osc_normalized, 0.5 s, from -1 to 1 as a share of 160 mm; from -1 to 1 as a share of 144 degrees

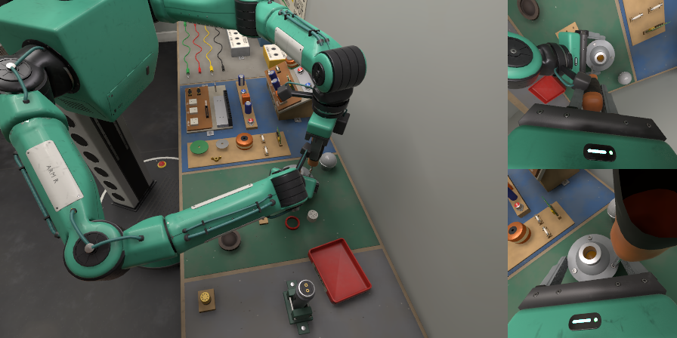R 673 -89 852, 1 70 -72, 100 -2 -1, 98. L 709 -107 1006, -1 1 -100, 11 99 0, 29. Base. Camera 709 -579 1497, -19 59 -78, 95 32 0

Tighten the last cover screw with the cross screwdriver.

[0.000, 0.000, 0.000, 0.000, 0.000, 0.000, -0.59, 0.000, 0.002, 0.016, 0.002, -0.003, 0.390, 1.00, 0.000, 0.000, 0.000]
